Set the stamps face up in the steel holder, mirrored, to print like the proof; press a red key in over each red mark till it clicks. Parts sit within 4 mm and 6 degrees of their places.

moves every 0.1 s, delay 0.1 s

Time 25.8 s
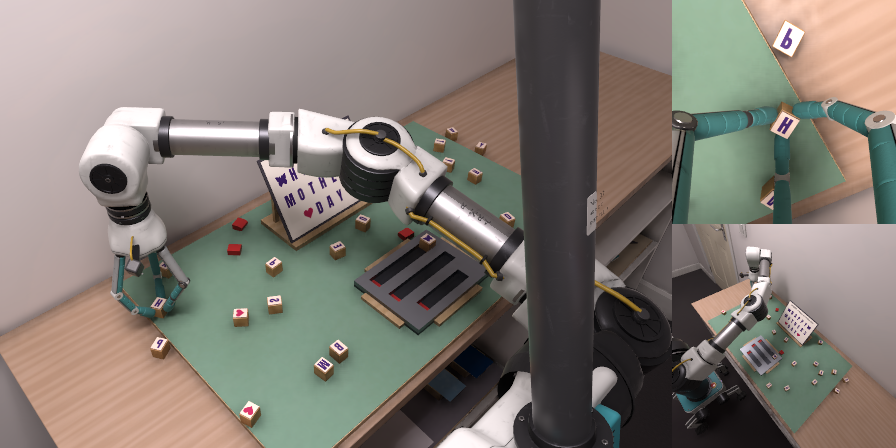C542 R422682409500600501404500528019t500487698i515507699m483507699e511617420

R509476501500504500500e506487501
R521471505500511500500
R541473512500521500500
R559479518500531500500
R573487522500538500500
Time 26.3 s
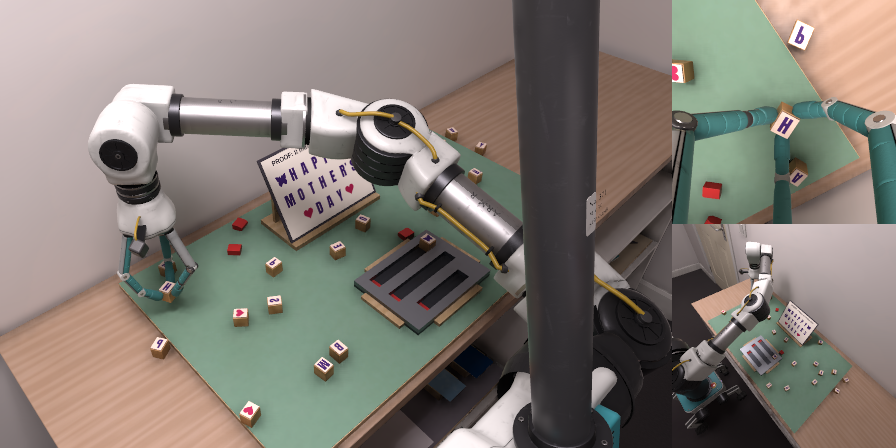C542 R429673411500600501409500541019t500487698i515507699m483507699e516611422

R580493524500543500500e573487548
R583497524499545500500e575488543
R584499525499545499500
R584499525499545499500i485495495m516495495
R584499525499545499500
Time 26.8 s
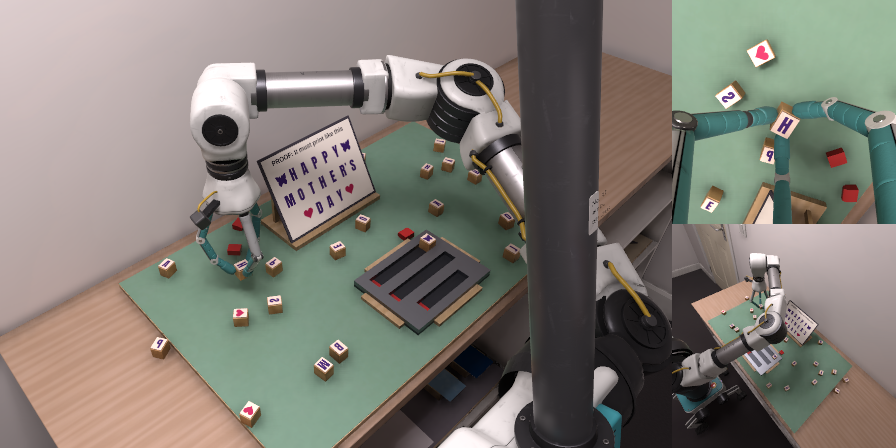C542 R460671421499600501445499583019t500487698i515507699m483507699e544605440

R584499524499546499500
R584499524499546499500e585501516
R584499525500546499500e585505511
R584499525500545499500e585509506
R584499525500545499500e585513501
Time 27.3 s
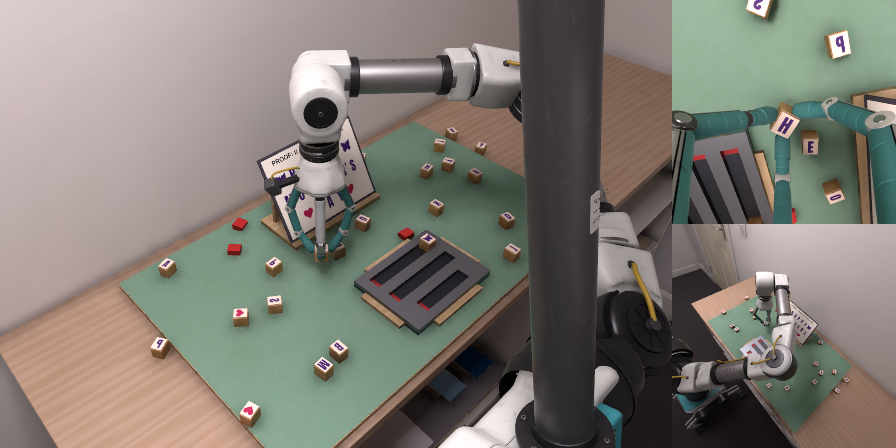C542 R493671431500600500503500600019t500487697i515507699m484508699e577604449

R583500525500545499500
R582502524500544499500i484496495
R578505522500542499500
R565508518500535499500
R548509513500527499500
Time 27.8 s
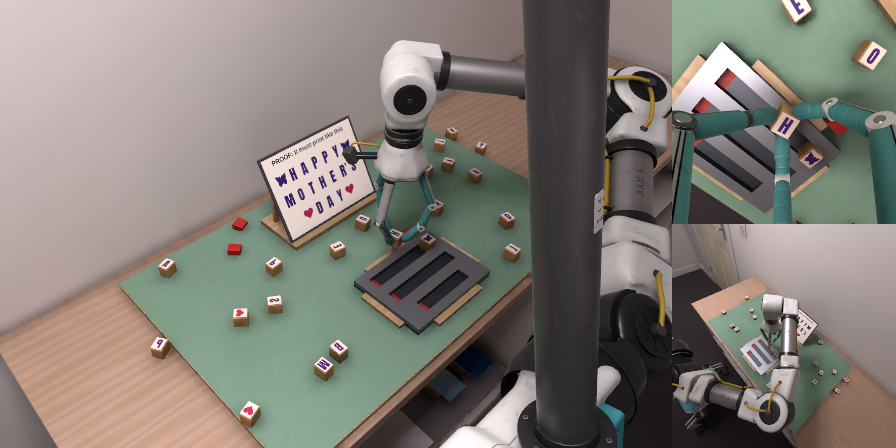C542 R525672441500600500558500582019t500487697i515507699m483508699e610611448

R528507507500516499500
hold
hold
R501499499
hold
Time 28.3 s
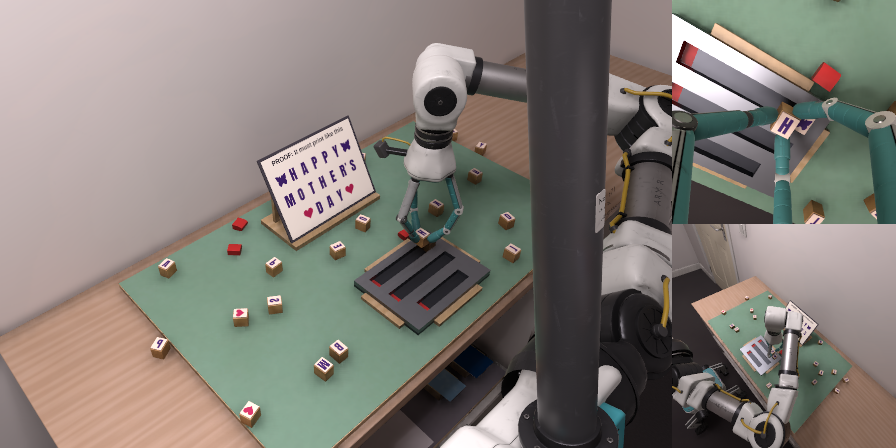C542 R534675444500600500572500569019t500487697i515507699m483508699e622618445

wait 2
R499503498501500498500
R498508497502499497500e494496501
R498512497502499497500
R498512498t500505499m517496495
R500511498501500499500
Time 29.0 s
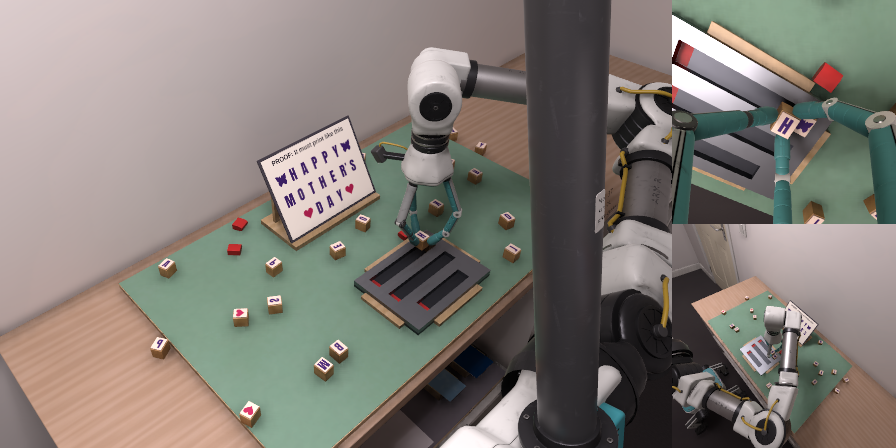C542 R534677444503600501572497570019t500487697i515507699m483508699e620617446

R500509499
R500507499i484496495
R500505499
R501503500
R502502500t500504499
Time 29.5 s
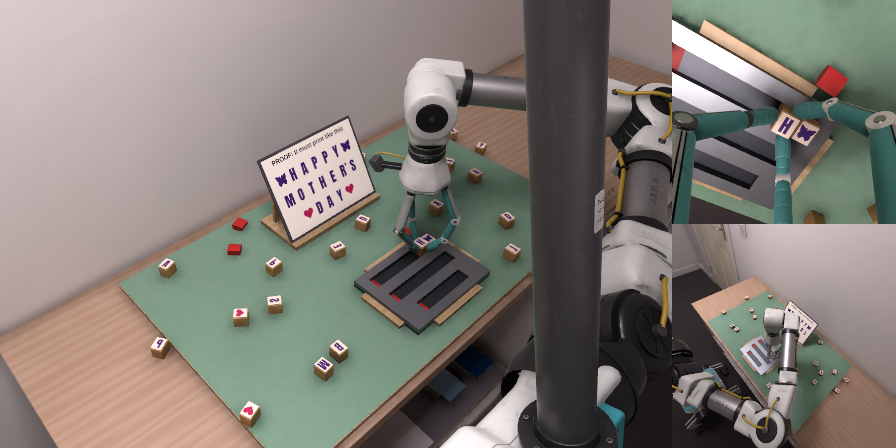C542 R534681444504600502572496570019t500488698i515508699m484508699e620617446

hold
R501499500
hold
hold
hold
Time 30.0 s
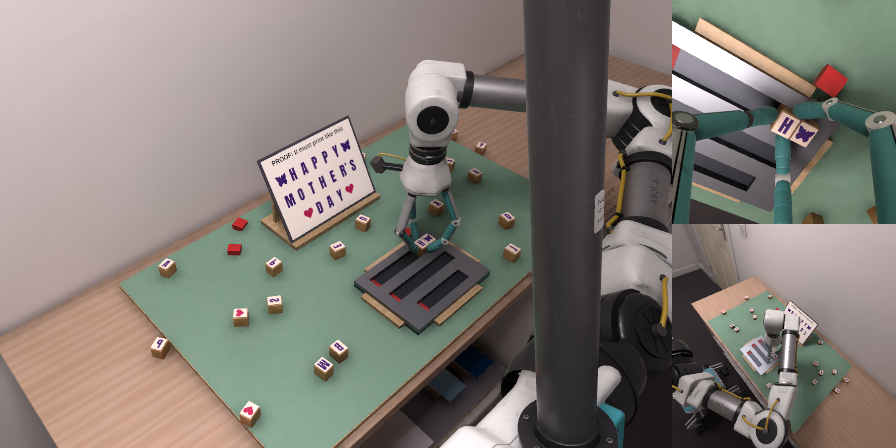C542 R535681445504600502571496570019t500487698i515508699m484508699e620618446

hold
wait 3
Rt500502500i492498498m509498498
Rt500501500i500500501m500500501
Rt500499500i501501500m499501500
Rt500498500i501501500
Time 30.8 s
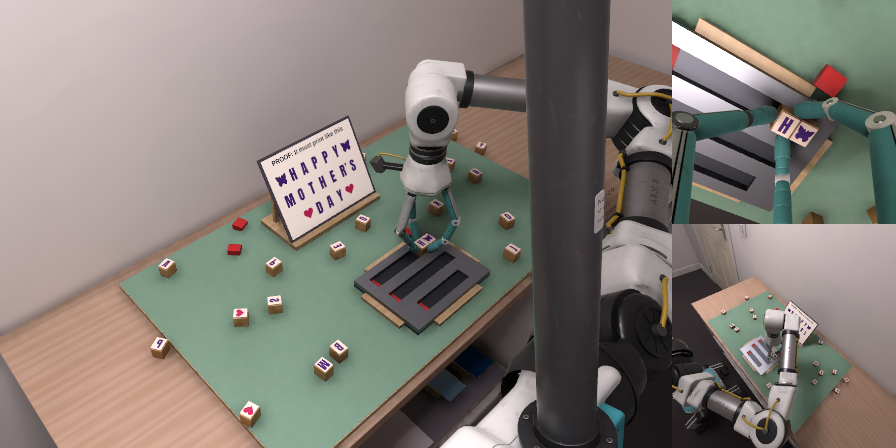C542 R535681445504600502572496570022t500487698i516508700m482508700e620618446

Rt500498499i501501499m499501499
R500499499t500497500i502501500m498502500
Rt500491501i505504500m494505500
Rt500491501i505504500m496504500
Rt500493501m498502500
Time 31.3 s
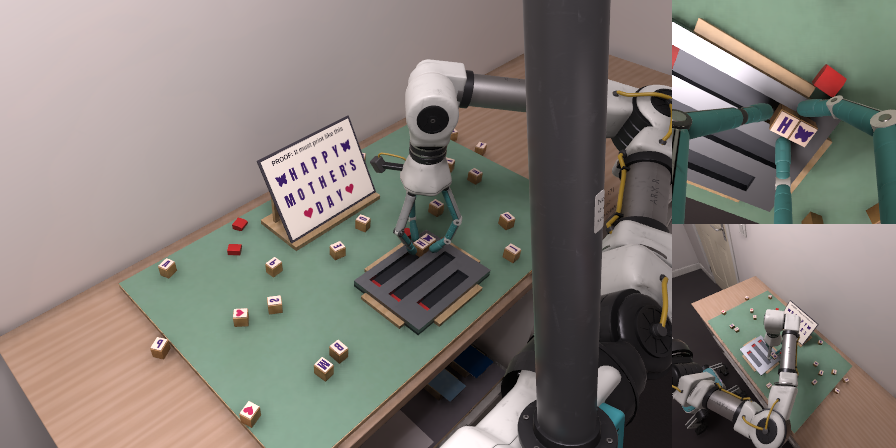C542 R535681445504600502572496570034t500479699i520511700m478512700e620618446

hold
R500496499
R500493499t500499500
R500488499
R500484498
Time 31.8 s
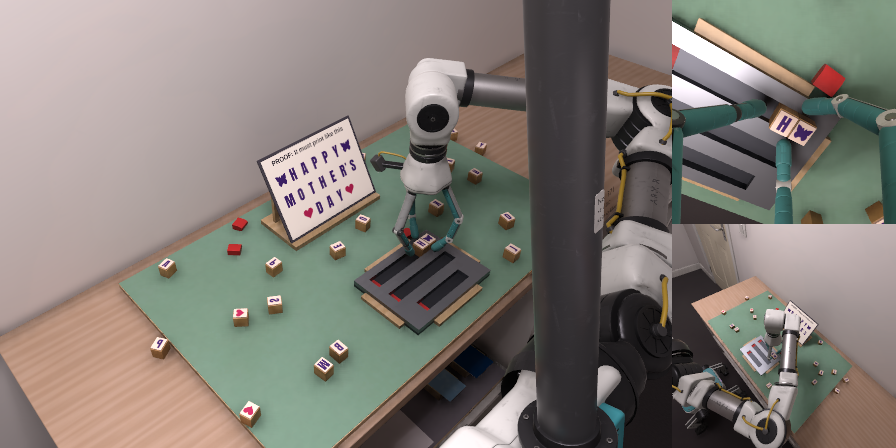C542 R535681445504600502572496570040t500474699i523513700m477513700e620618446

R495483498500502500500
R486484497500504501500
R469487495500510501500
R449490493500515501500e455476508
R432493491499521502500
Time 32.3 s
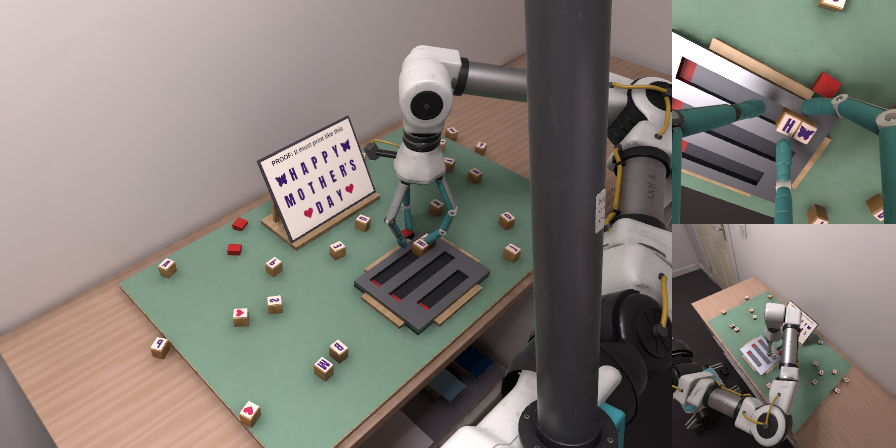C542 R530675444503600502576497565040t500474699i523513700m477513700e617615446

R421496490500524502500
R417498490500526503500
R415499490500527503500e426482501
R414499489500527504500e425484496
R414499489500527504500
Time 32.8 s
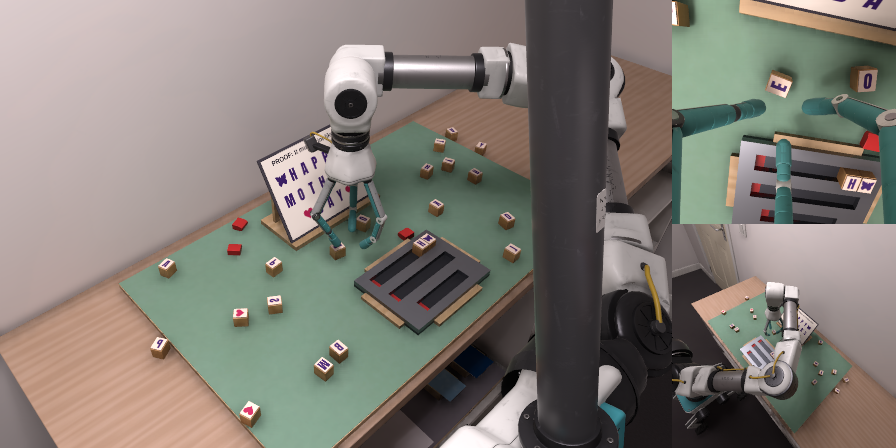C542 R499674441501600500593499538040t500474699i523513700m477513700e590605449

R414498489501527504500
R414498489501527504500
R414499488501526504500
R414499488502526504500
R414500488502526504500e421503470
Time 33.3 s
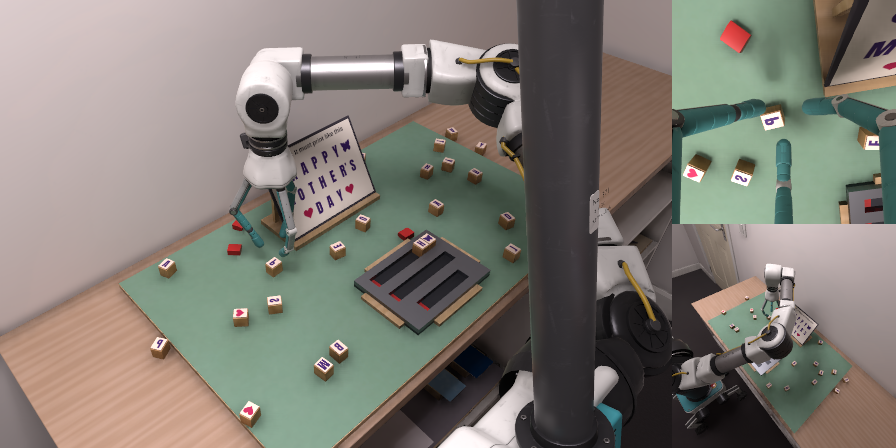C542 R465674438498600501600502502040t500474699i523513700m477513700e559601444

R414499488502527503500
R415500488502527503500
R416503488502526503500
R426506489502523503500
R442506491502518503500
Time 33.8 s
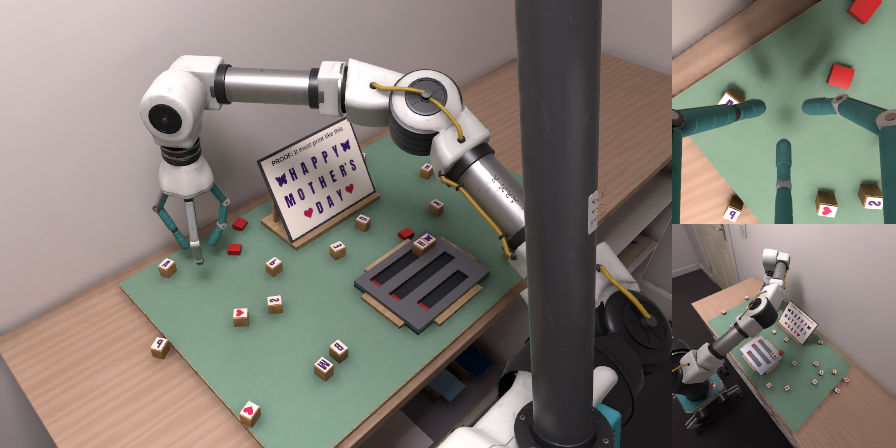C542 R432675435496600504594505467040t500474699i523513700m477513700e528604430

R462505493502512503500
R480503496502507502500
hold
hold
hold
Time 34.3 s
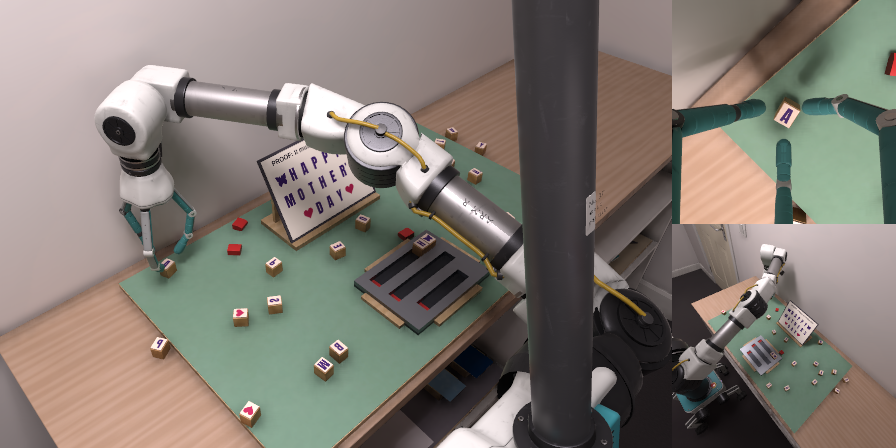C542 R419677433494600506589508455040t500474699i523513700m477513700e513610419

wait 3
R500506499
R500513499
R501518499
R501517499
R501511499
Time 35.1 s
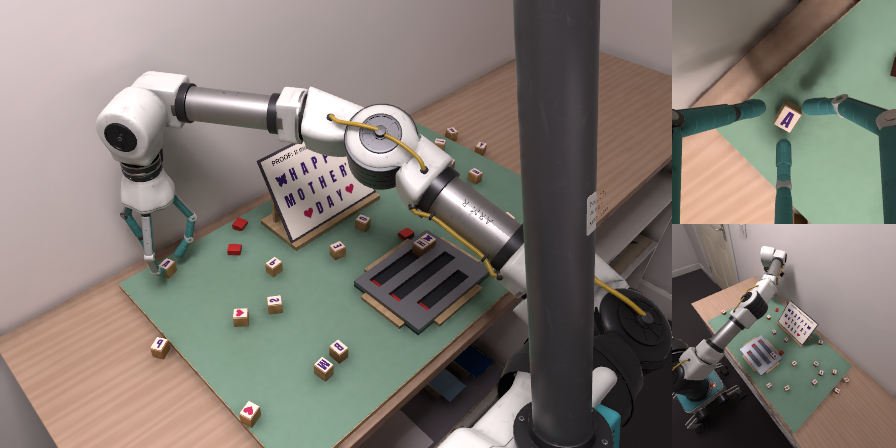C542 R419680433494600507589508455040t500474699i523513700m477513700e513612420

hold
hold
hold
hold
hold
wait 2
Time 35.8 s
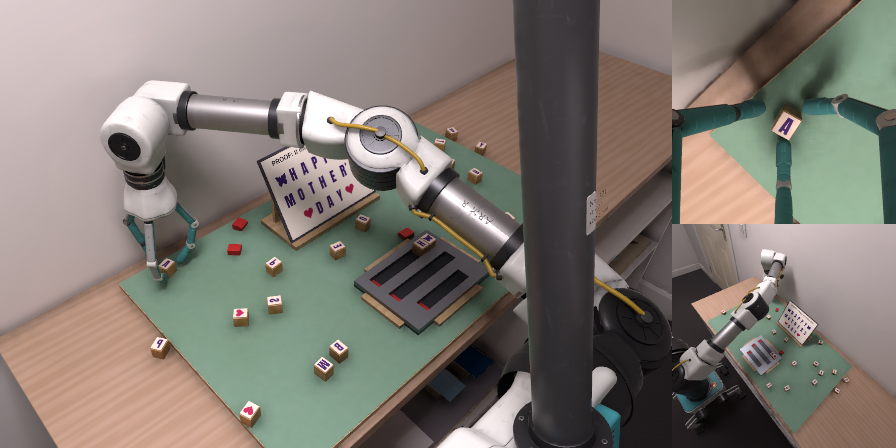C542 R419683433494600507589508455040t500474699i523513700m477513700e513613420

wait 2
Rt500505500i495497500m505497500
Rt500511500i490495500m510495500
Rt500502499i497499499m503499499
Rt500505498i492496497m508496497
Rt500507497i488493495m512493495
Rt500510498i486492496m514493496
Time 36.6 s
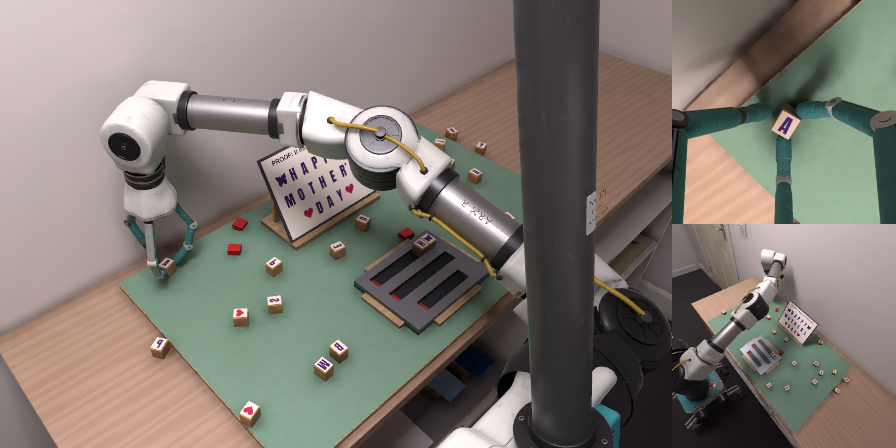C542 R419683433494600507589508455024t500482698i517509698m483509698e513613420

Ri487495496m513495496
hold
R501498498t500504499
R501496498
R501491498
R500485498
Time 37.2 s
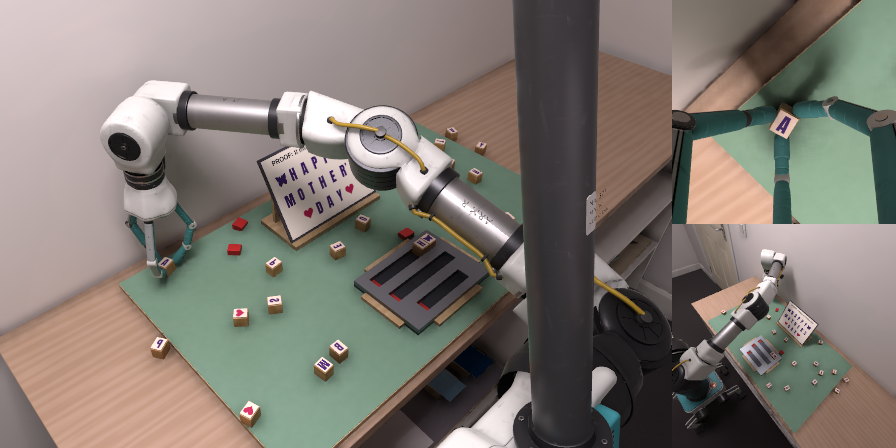C542 R419683433494600507589508455020t500486697i516507698m484507698e513612420

R506478499500498500500i487496496
R516472499500495500500
R534472501500489500500
R557476503500482500500m513496496e556471537
R575483505499476500500e576472546
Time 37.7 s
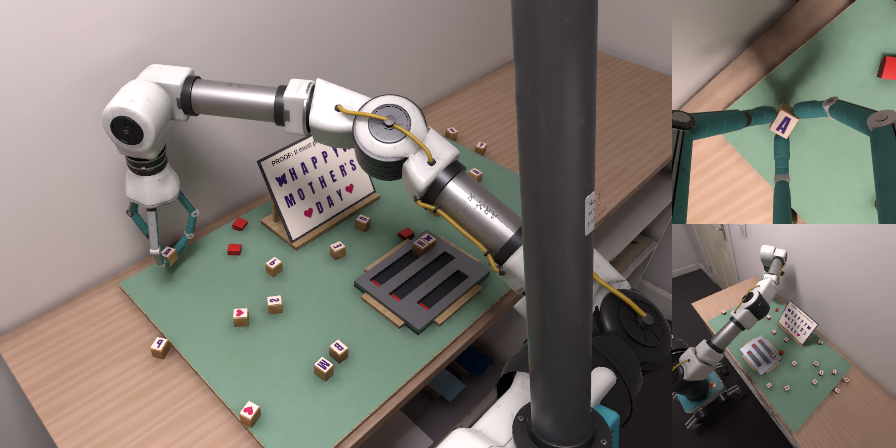C542 R423675433494600506591508459020t500486697i516507698m484507698e517608422

R588489505499473500500e587480548
R593495505499471500500e590489546
R595499504499470499500
R595499504500470499500
R595499504500470499500
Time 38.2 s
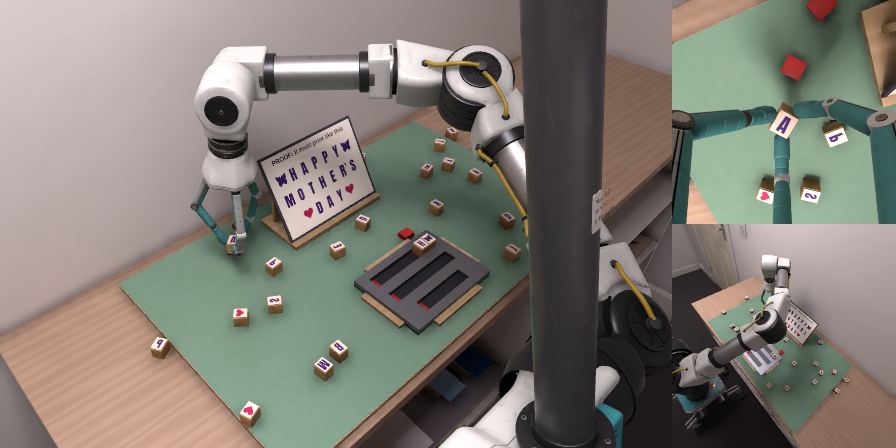C542 R454671436491600504599509492020t500486697i516507698m484507698e550599440

R595499505500470499500
R595499505499469499500e590520516
R595499505499469499500e590523509
R594499505500469499500i486497496e590527503
R593501505500470499500e588531497
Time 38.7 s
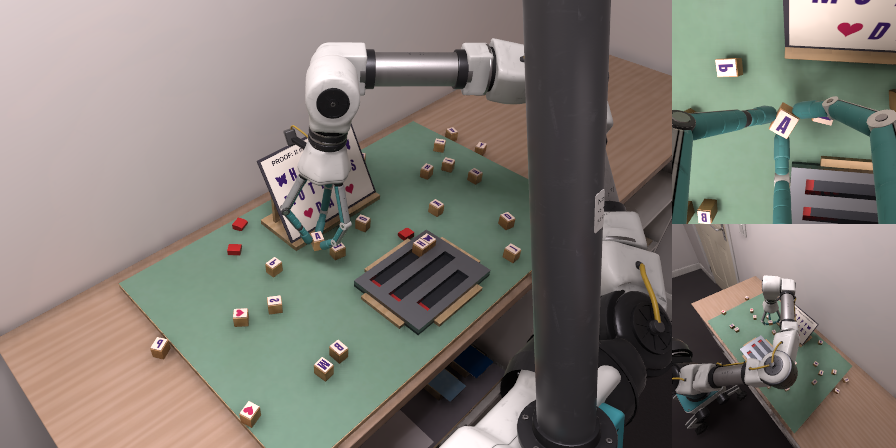C542 R491671438490600500594509532020t500486697i516507698m484507698e587604449

R592504504500471499500
R582507503500474498500i487496496m514497496
R564510502500479498500
R542509501500486498500
R523505500
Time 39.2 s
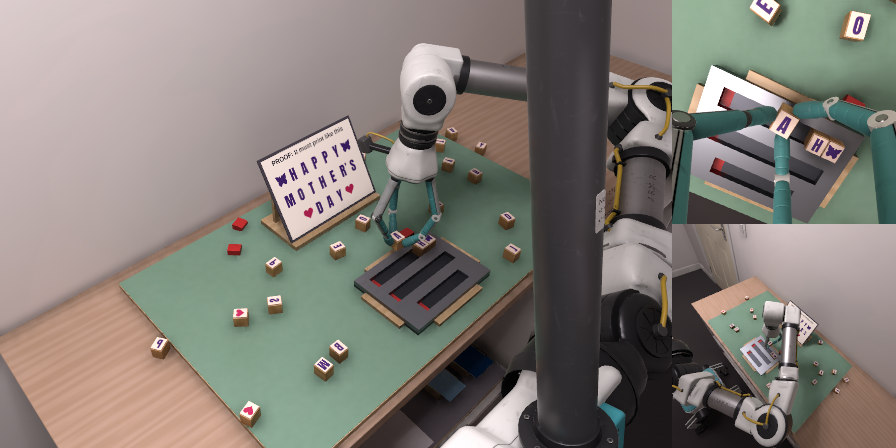C542 R525673440491600497576509564020t500486697i516507698m484507698e619616446

hold
hold
hold
hold
R499504499
R498508499501501499500i486496496
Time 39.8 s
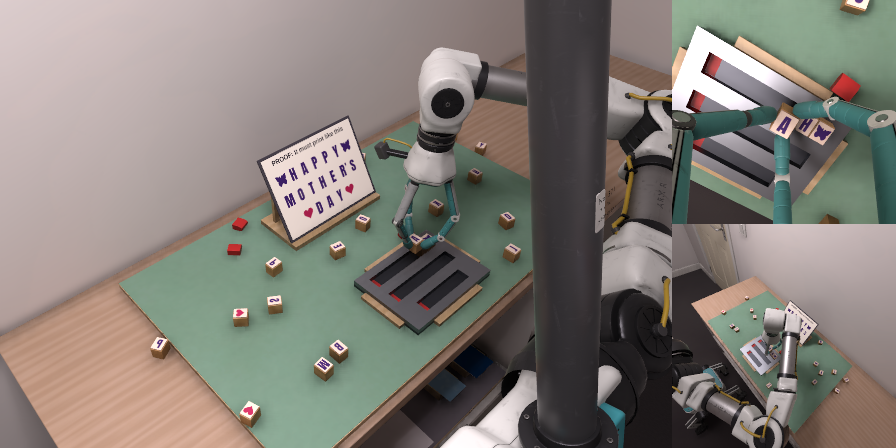C542 R531675440492600496572508569020t500486697i516507698m484507698e624620445

R499512499
R499512499
R500511499501501500500
R500510499
R500508499
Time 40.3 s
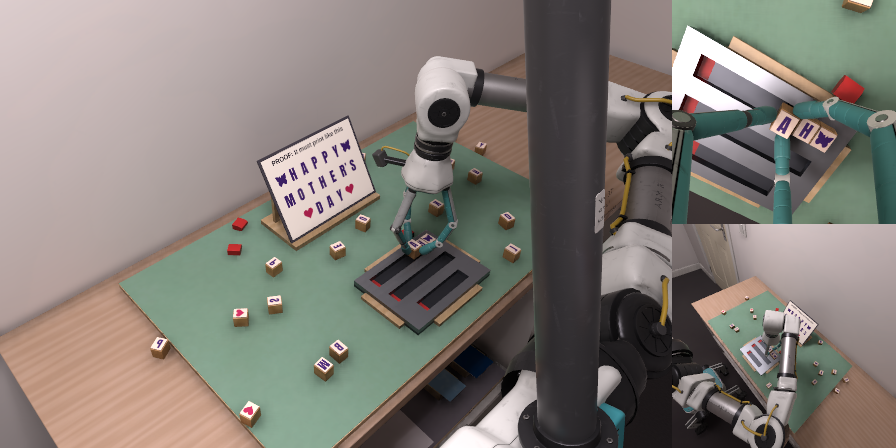C542 R531679441493600497573507568020t500486697i516507699m484507698e623621445

R501505499
R501503500
R502501500
Rm514497496
R501499500
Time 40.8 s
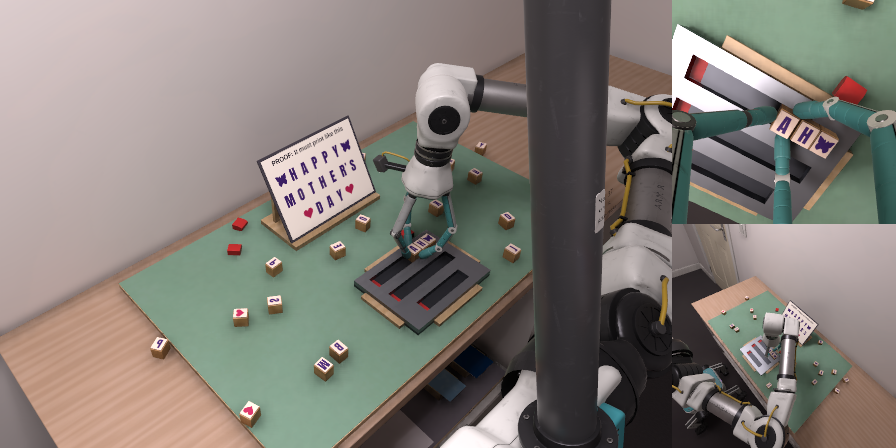C542 R531682441493600498573507568020t500486697i516507699m484507698e624622445

hold
hold
hold
Rt500502499i493498498m507498498
Rt500501500i500500501m501500500
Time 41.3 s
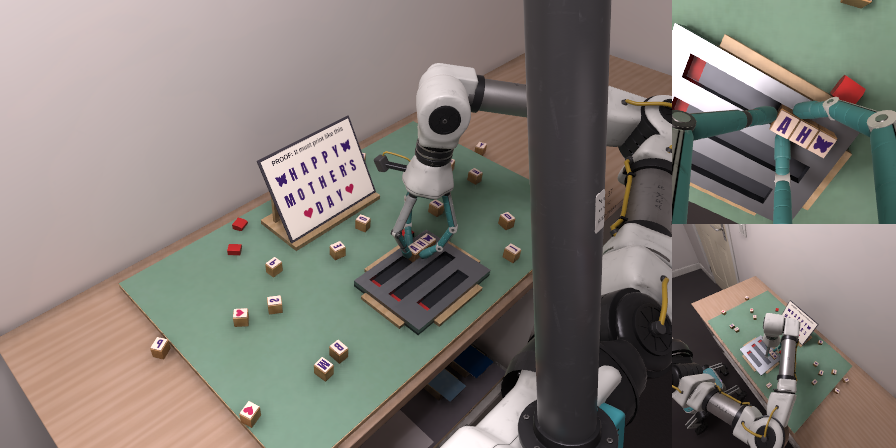C542 R531682441493600498573507568020t500486697i516507699m484508698e624622445

Rt500499500i501501500m499501500
Rt500498500i501501500m499501500
Rt500497500i501501499m498501500
Rt500497500i502501500m498502500
Rt500493501i504503500m495505500
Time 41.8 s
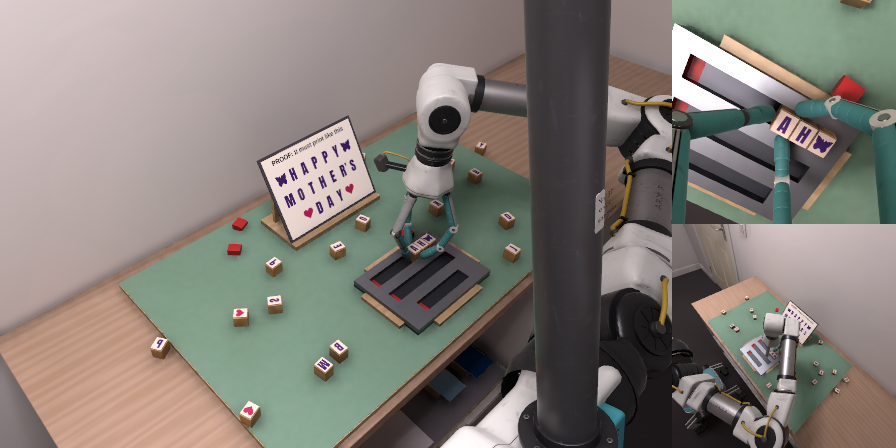C542 R531682441493600498573507568025t500483697i518508699m482508698e624622445

Rt500493502i504504501m494506501
R500499498t500494501m494505501
Rt500497501m495504502
R500497498t500498500m496504501
R500494498m496503502
